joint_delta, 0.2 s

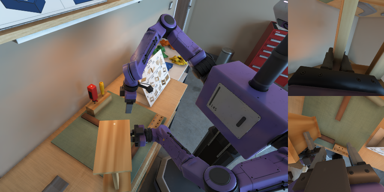R joints 143 53 36 115 -46 -84 87, 470 -272 301, 7 -3 -100, -30 -95 1, 64. L joints 77 -5 62 83 -45 92 -91, 552 -166 220, 95 -31 -2, 31 95 2, 20. Torso joints 847. Base. Camera 653 204 874, -35 -62 -70, -91 41 9

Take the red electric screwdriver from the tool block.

R506549458448454487489500 L504499497503496507490480 T499 B500500500
